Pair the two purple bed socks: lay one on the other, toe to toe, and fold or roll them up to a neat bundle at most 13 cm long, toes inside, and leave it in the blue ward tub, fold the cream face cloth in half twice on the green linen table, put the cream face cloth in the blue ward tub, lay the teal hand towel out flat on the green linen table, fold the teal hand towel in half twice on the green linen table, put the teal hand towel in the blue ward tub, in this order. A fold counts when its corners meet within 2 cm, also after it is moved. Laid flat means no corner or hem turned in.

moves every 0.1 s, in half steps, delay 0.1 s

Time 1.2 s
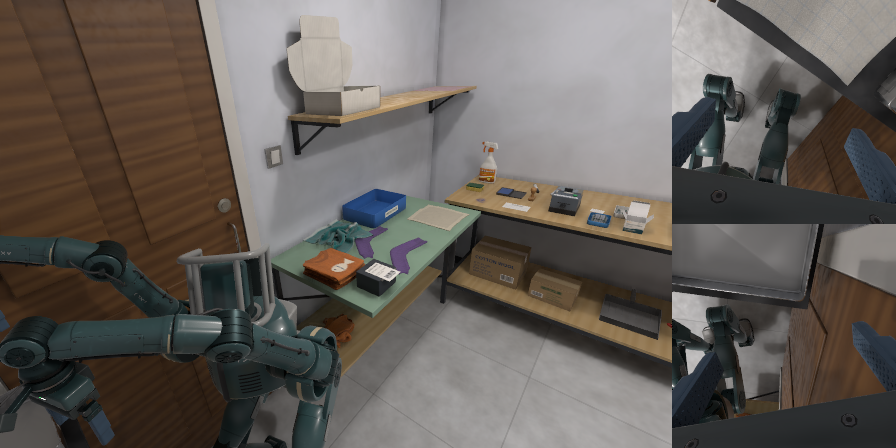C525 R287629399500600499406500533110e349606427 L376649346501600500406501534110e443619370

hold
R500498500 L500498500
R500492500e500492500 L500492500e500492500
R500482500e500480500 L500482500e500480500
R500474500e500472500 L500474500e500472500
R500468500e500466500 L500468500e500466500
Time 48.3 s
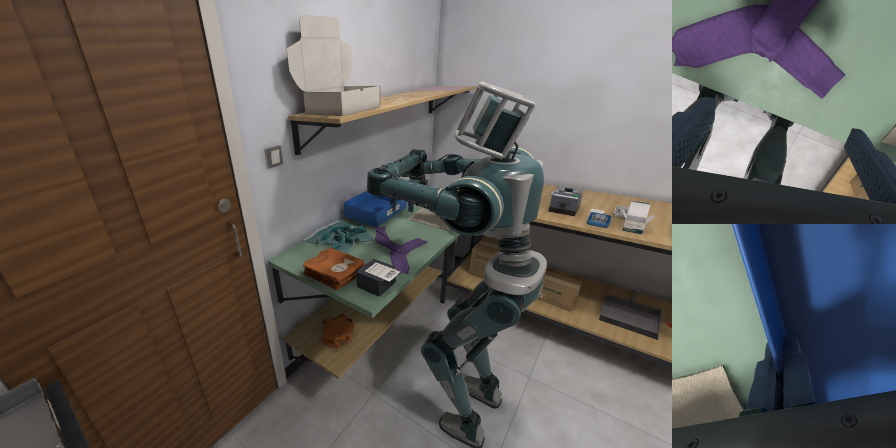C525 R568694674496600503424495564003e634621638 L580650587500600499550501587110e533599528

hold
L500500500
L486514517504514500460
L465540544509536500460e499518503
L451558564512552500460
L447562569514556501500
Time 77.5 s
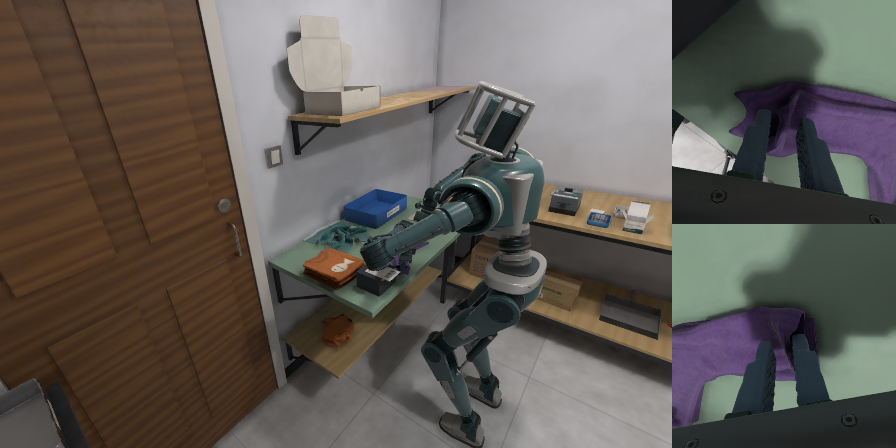C525 R589700602471594481579534551021e668624645 L559700546500595531500469595028e524634464

hold
R503496501 L501496497
R514482508503500494500 L500480484493500499500
R525466516508500486500 L501464470487500501500
R529454516512500480500 L505456463479500500500
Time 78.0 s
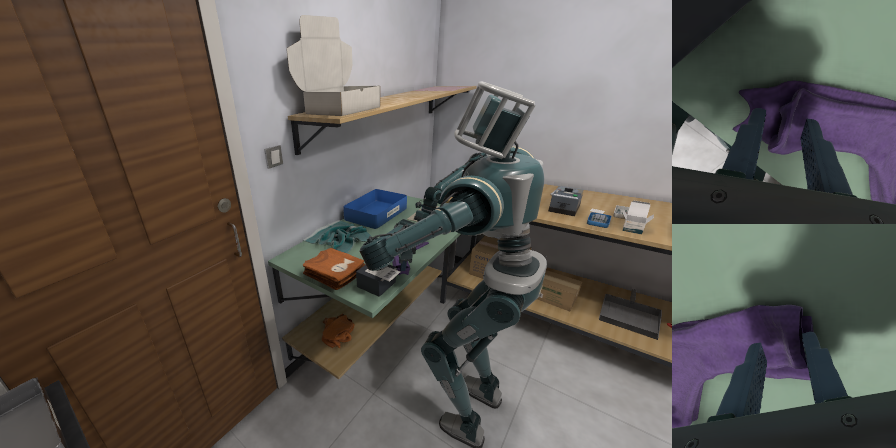C525 R590699603473595482579532551032e669623646 L559698544500596529499471596031e524633463

R527450508514500476500 L510450460475500500500
R522442495519500469500e446460502 L518442463468500500500
R516442487520500466500e429456500 L524442466465500499500
R509464491513500479500 L517464481478500501500
R503490496505500493500 L506490494
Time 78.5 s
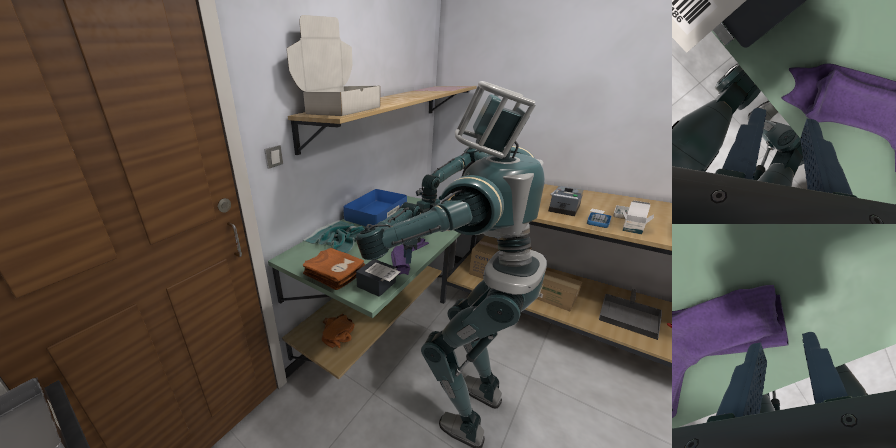C525 R597684604497600497584504555032e659613646 L563684534500600504500496600031e521627469

hold
R500500500
R504500507500500500514 L497504504502500499525
R525494532 L490520519506500499500
R544488558 L484534534511500499500e502510499
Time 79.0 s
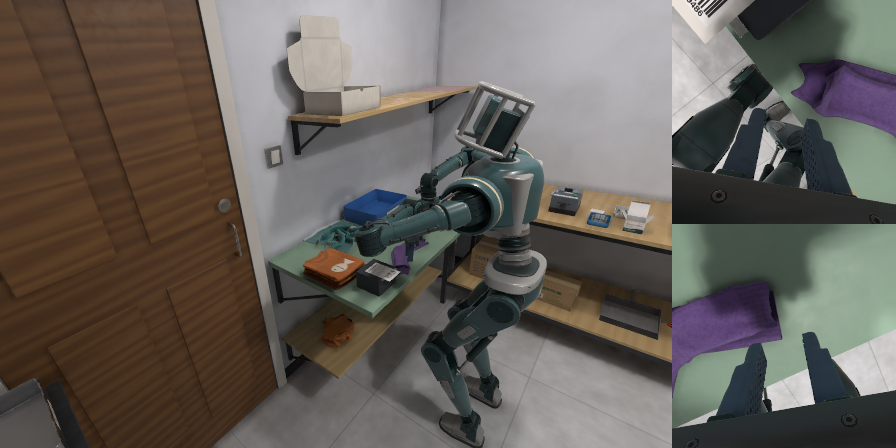C525 R598683603500600500584500555032e658612646 L563683533500600501500499600031e520627471

R552488569 L485540536513500499500e504514500
R552488569 L489540529512500500500e503516498
R551486568 L493538520509500500500
R551486568 L495538512
R551488568 L498536505503502501500
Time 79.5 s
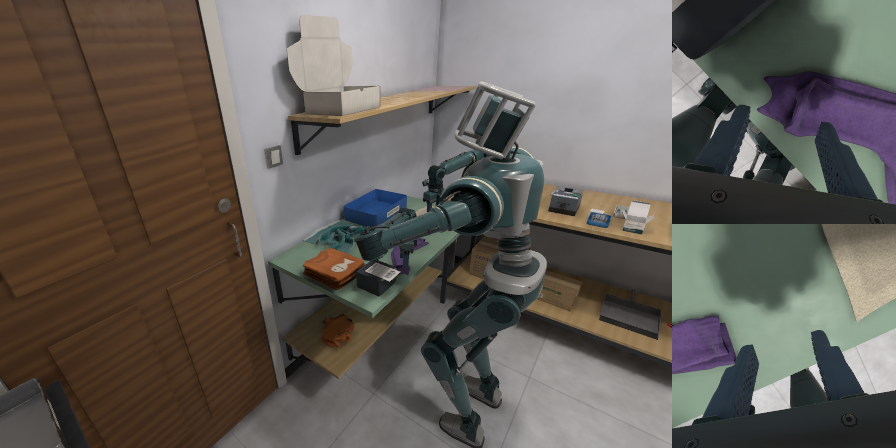C525 R611679622500600500584500555046e681610646 L560693542501599511499489599056e521631471

R552488569 L499534503
R550486570 L500534500
R546488562 L500530500
R527494536 L500518500
hold
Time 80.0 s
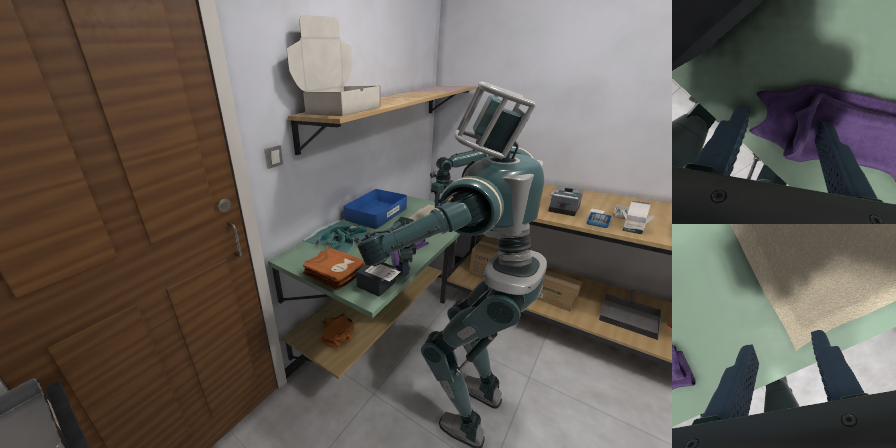C525 R624675640499600499584501555046e699609641 L560703543500599512500488599056e523635471

hold
hold
hold
hold
L500502500
L500504500
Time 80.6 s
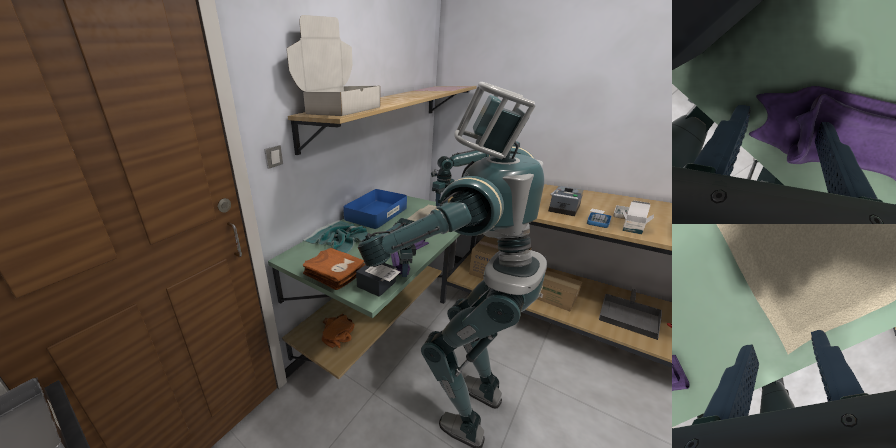C525 R625675642500600500584500555046e700609640 L560704542500599512500488599056e523635471

L500506500
L500506500
R500500500 L500508500
hold
L500506500
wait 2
L500506504502500499460
L502504515502500499460
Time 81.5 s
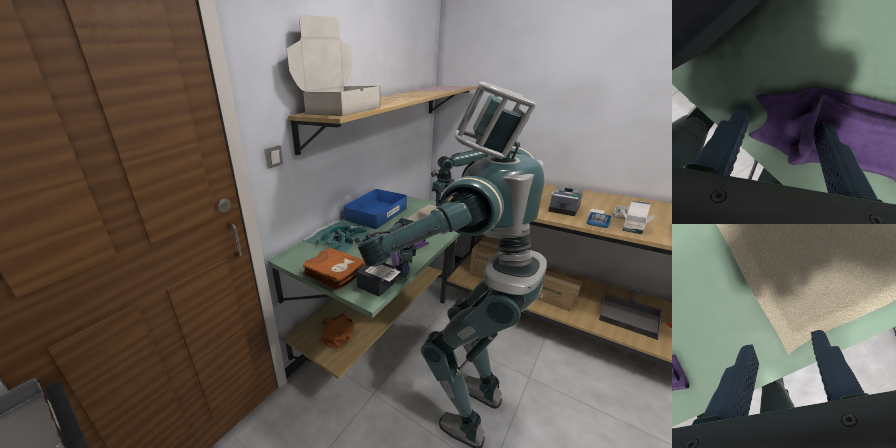C525 R625675642500600500584500555046e700609640 L560704542500599511500489599056e523636472

L501500531503500501460
L500500532503500501460
L499500523502500499468
hold
hold
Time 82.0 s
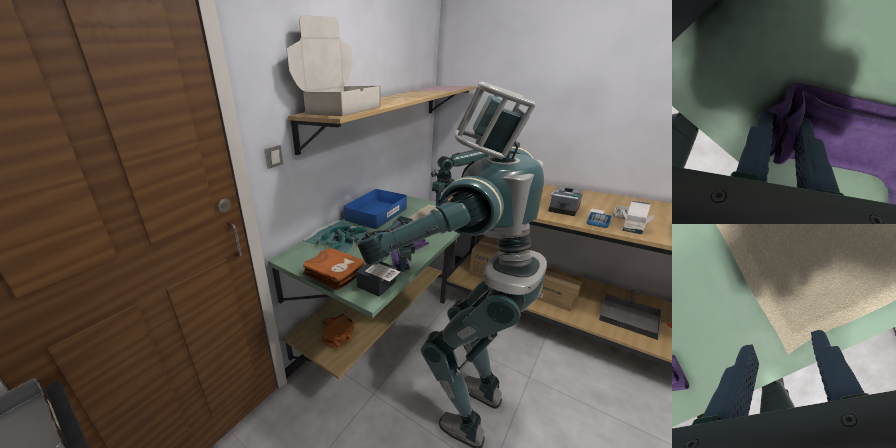C525 R625675642500600500584500555046e700609641 L560704548501599512500488599014e523637477

hold
L500502500
hold
hold
L506472515497508504500
L512442534493518508500
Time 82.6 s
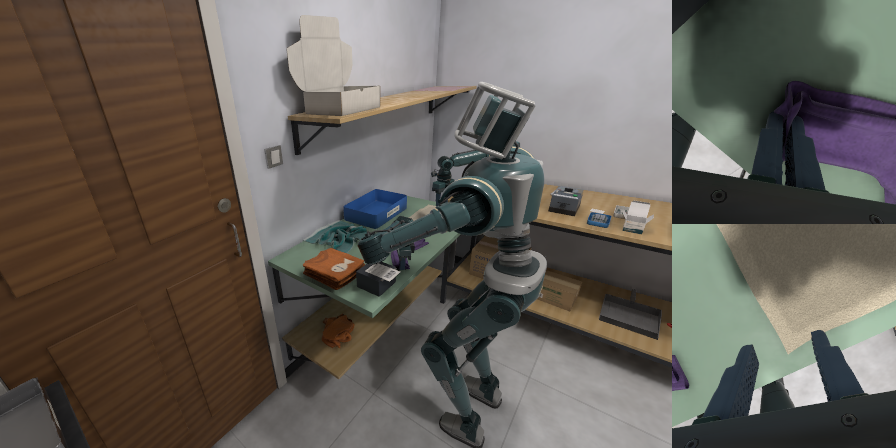C525 R625675642500600500584500555046e700609640 L560703549501599511501489599005e523637477

L516436546488524511500
L517446552483528511500
L519456558481532511500e514470611
L522466564477534513500e524468617
L522480565476536514500
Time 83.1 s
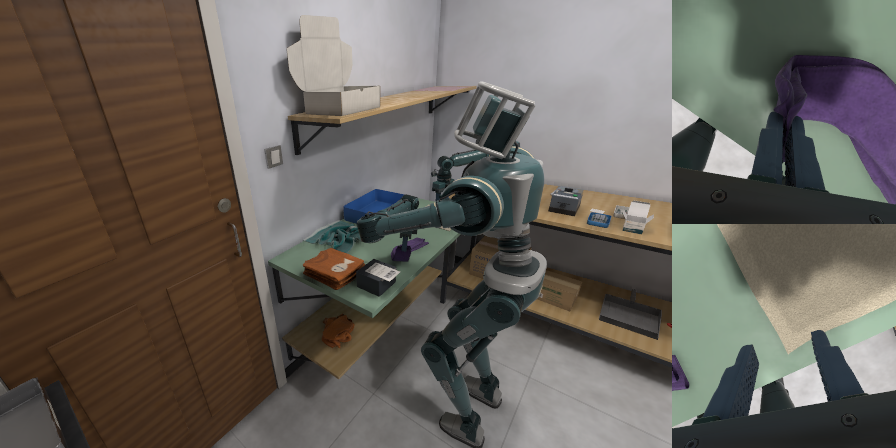C525 R625675642500600500584500555046e700609641 L564688563492600498527504596005e523631500

L523494567475538512500
L524508564475536509500
L522518561477534508500
L518528554482528505500
L516536546485524502500
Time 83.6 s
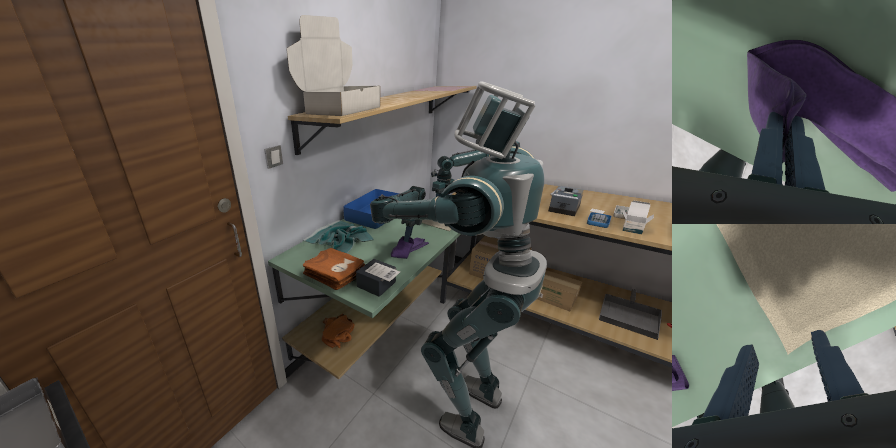C525 R625675642500600500584500555046e700609641 L571690580479596480555529578005e536627529

L512540539488522500500
L510536531493518499500
L506522519497510499500
hold
hold
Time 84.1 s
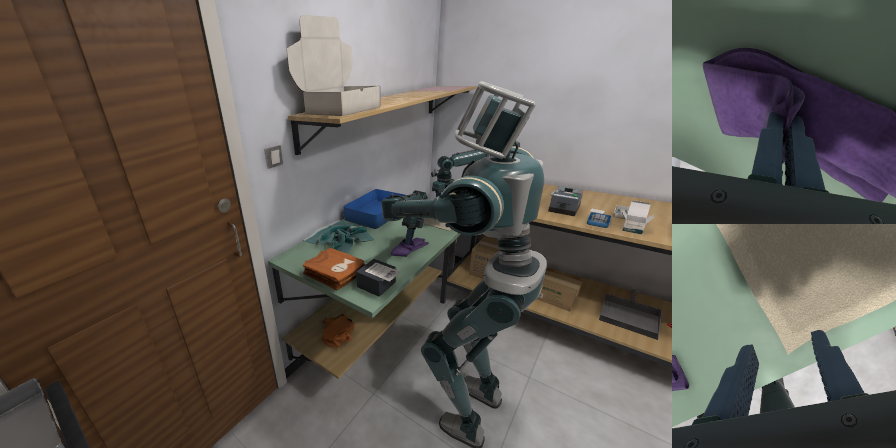C525 R625675642500600500584500555046e700609641 L573698589476594476566535567005e548631539

hold
hold
hold
L500500500500500500531
hold
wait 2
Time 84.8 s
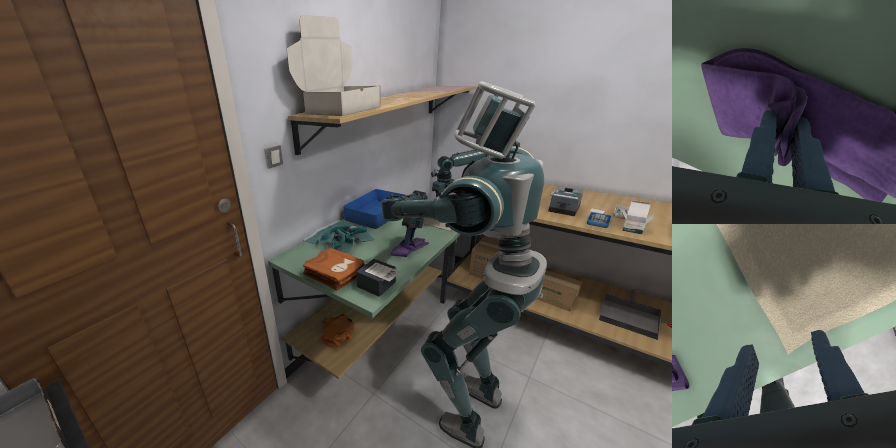C525 R625675642500600500584500555046e700609640 L573698588476594476566534567019e548631539

hold
hold
L504490503503502496500
R499500498 L513466511509502488500
R494500494502500499500 L506448506513508482500e465474478
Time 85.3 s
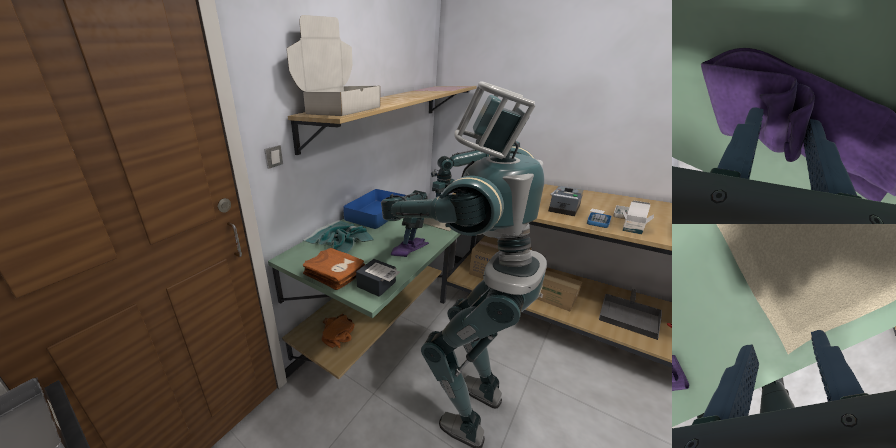C525 R625675642500600500584500555046e700609640 L574697589477594477567533567036e547630539

R487500484 L482446480512522480500e439470452
R481500478 L459450454511532478500e423472426
R479498475e480494509 L447456442510536481500e426480413
R478498473e477492508 L444460437509540483500e433480404
R478502473e475496509 L444462435507540484500
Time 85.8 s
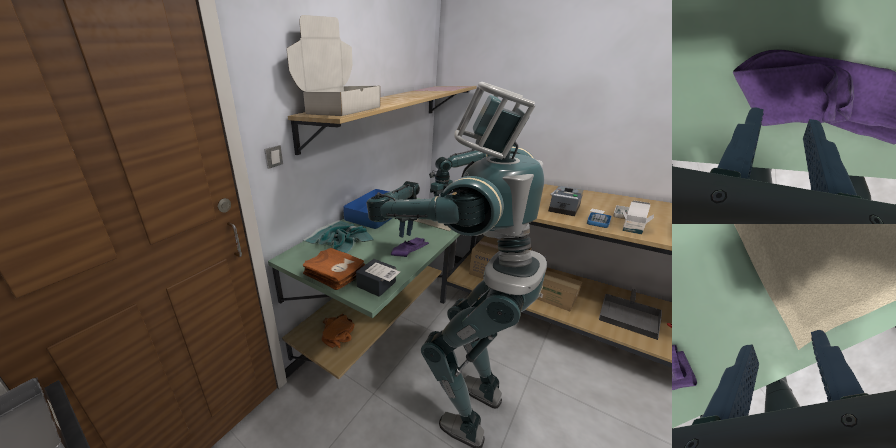C525 R622675637500600500584500555046e696609642 L567683582491599492584512553036e531624523

R475504471 L441464434506542485500
R469506465 L440470433504546491500
R465512458 L439476431503548494500
R460516453 L436482430500550496500
R457518451 L435486428499554498500
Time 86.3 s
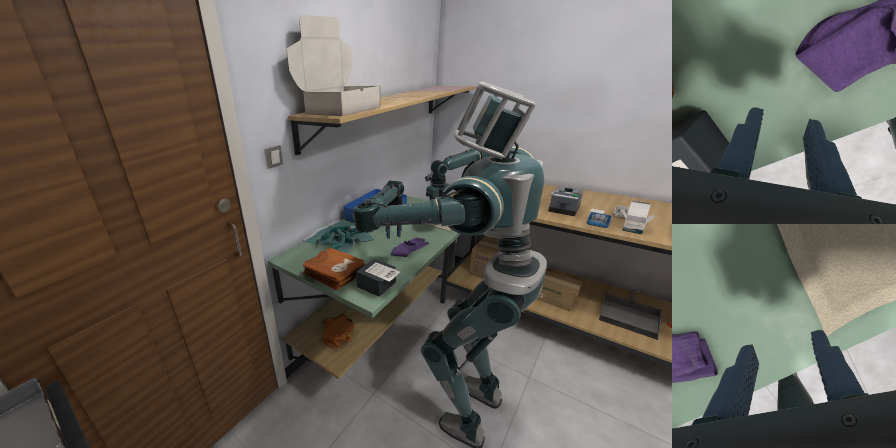C525 R614677628500600500584499555046e686609645 L551674563500600500599500513036e519618494

R454520450 L436486426498556501500
R455520447e433506507 L434484427498556501500
R455520447499498503500e433504503 L434484427499554498500
R456520449 L437486428499554498500
R455520447 L436486426500556500500
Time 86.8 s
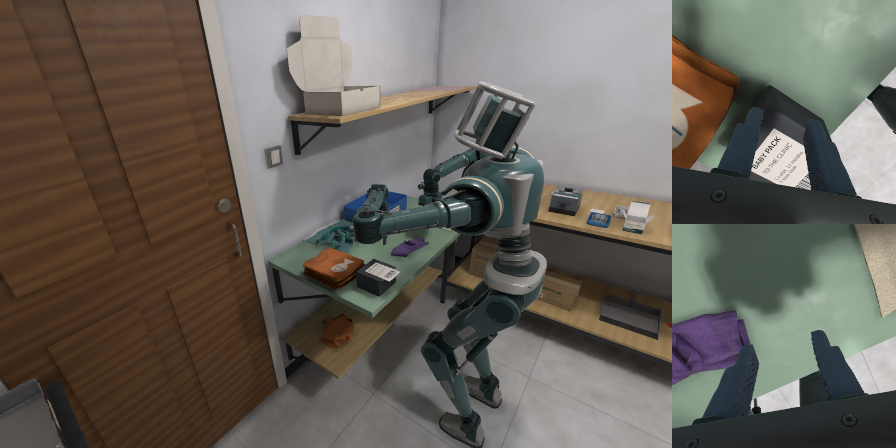C525 R602682614500600500584500555046e667611647 L533670542500600500593500463036e519614468

R463514459 L449488441500546500500
R482506480 L475494471
L494498494498506501500
hold
hold
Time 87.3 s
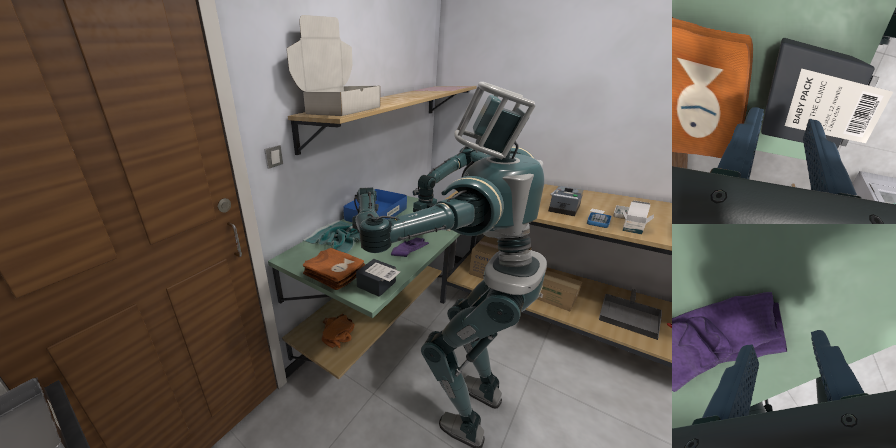C525 R595685605500600501583500555046e656613646 L523667530500600500577500436036e522613455

R492530493492502511500 L500502500500500500540
R483560489486502519500 L500500500500500500540
R488564495490500515500 L501500502500500500540
R496554497 L498500501500500500540
R499550498e494518497 L500500500500500500540
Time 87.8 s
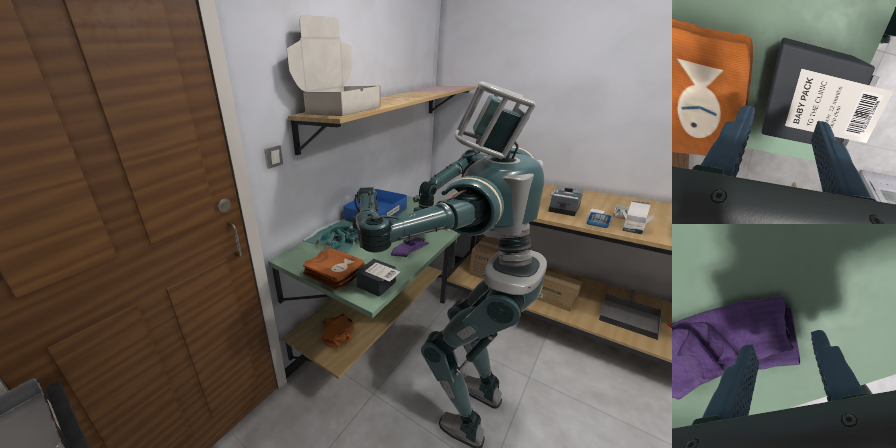C525 R593694604491599494583511554046e659620646 L523667530500600500576500435050e522613455

R500546500 L500500500500500500540
R500528500 L500500500500500500533
hold
R500500500
hold
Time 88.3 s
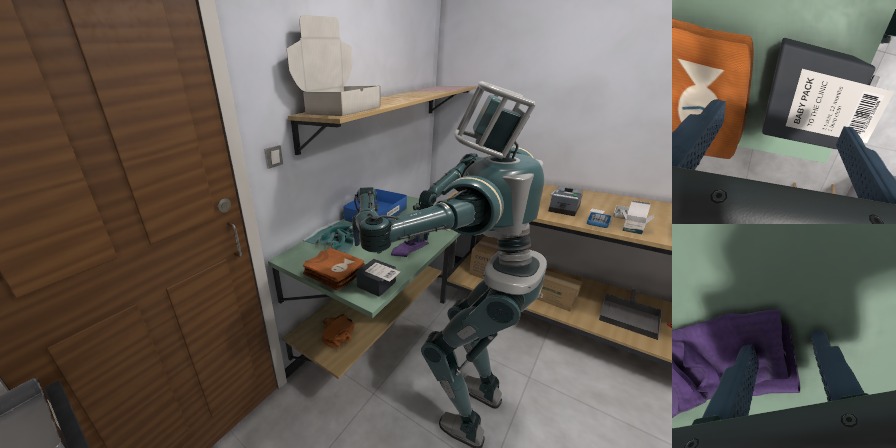C525 R593704604490599494583512554046e658623645 L523667530500600500576500435099e522613455

hold
R500502500
R500504500
R500506500
R500508500
hold
R500506500
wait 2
R495504496498500501460
R486502492498500501460
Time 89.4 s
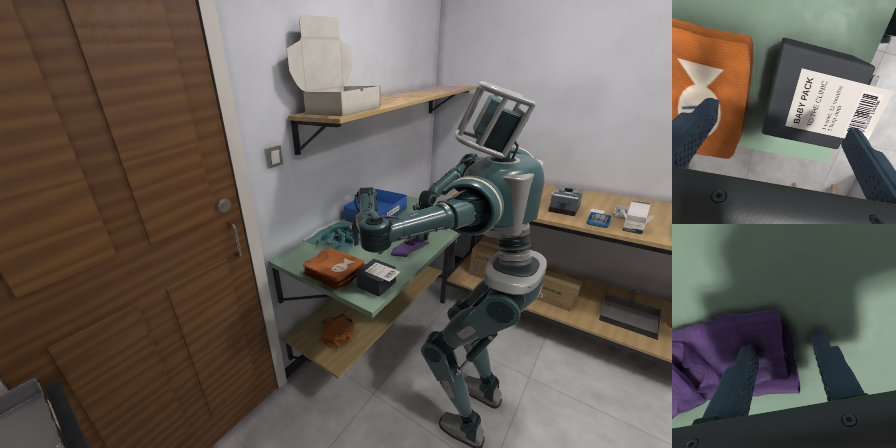C525 R593705604491599494583511554046e657624645 L523667530500600500576500435105e522613455

R479502487499500503460
R482500487499500503464
R489500492
R496502497500500500500
hold
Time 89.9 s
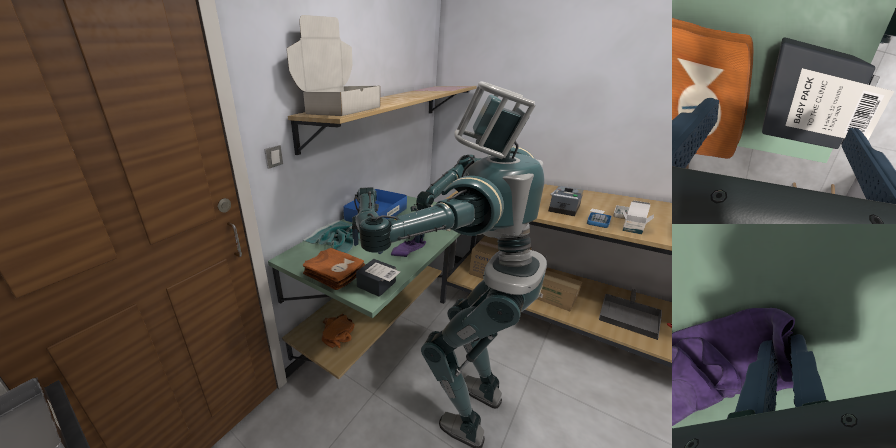C525 R589705601490599493583513554009e654625644 L523667530500600500576500435105e522613455

hold
R487474489503496496500
R475446480508492493500
R467440473514490488500
R461446467518488483500
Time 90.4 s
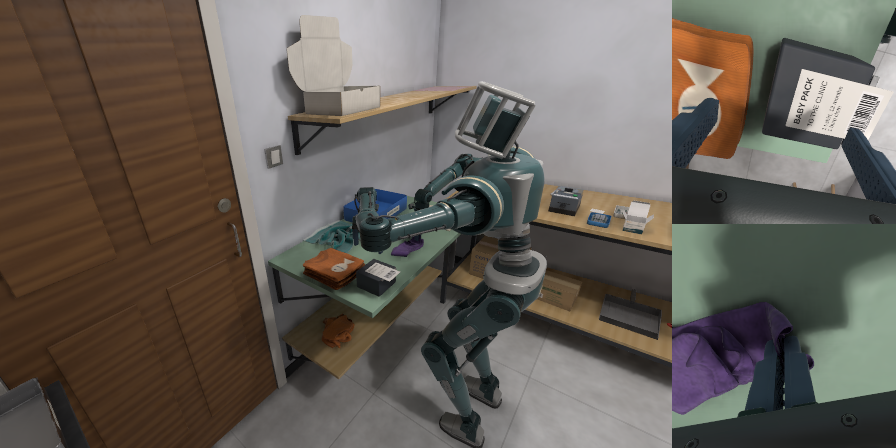C525 R586699599492600496582509557004e649622643 L523667530500600500576500435105e522613455

R457460464521488479500
R454470462521486477500e387474444
R452484458522484474500
R452496458523484476500
R455510461518486479500
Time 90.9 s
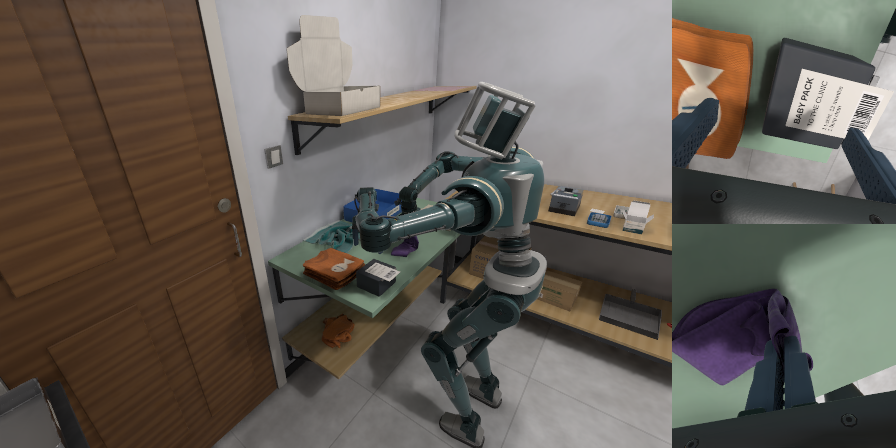C525 R574689589512598515573481566004e621616630 L523667530500600500576500435105e522613455

R461522467514488483500
R467532470509490488500
R472532474504492491500
R483520486502494495500
hold
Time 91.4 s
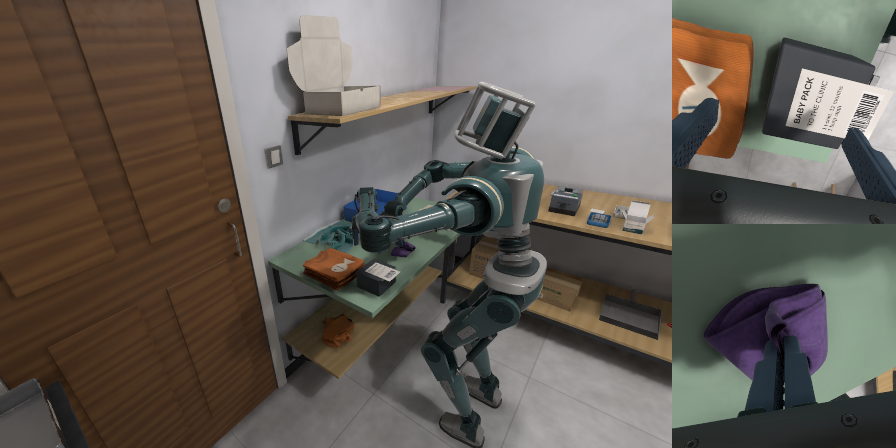C525 R564695579524593528561463570004e605621611 L523667530500600500576500435105e522613455

hold
hold
R500500500500500500532
hold
hold
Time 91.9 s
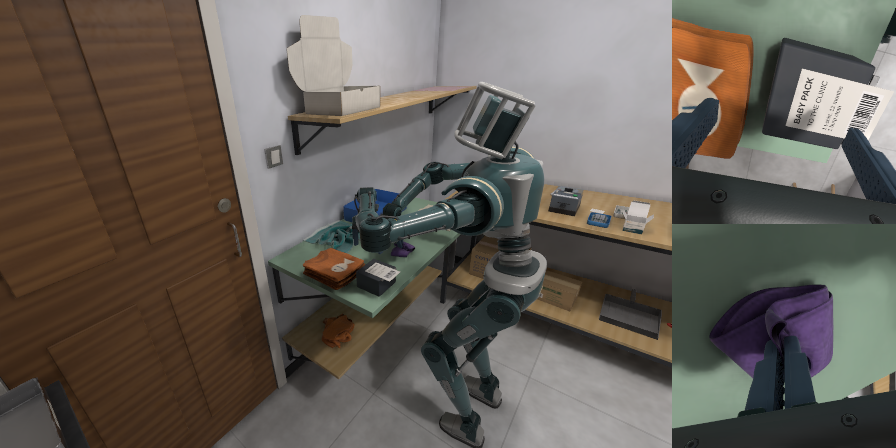C525 R564696579524593529560462570007e604621610 L523667530500600500576500435105e522613455

hold
hold
hold
R499496498498500501500 L504502503
R492476490490496508500 L517508518e494496517
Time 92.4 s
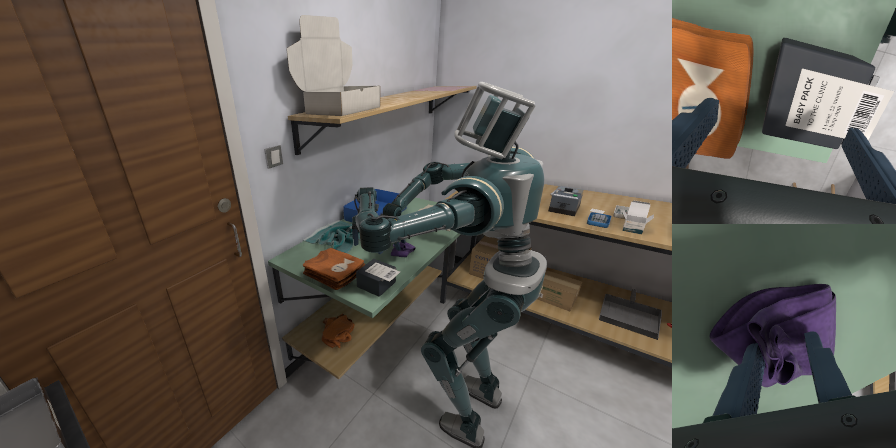C525 R564696579525593529560462570036e604621610 L523667530500600500576500435105e522613455

R487456484482488512500 L531514535
R495458491477472508500 L528512535500498500500
R507470501479456503500 L520510523
R514478508481446499500e527480536 L509504511
R517482511485444497500
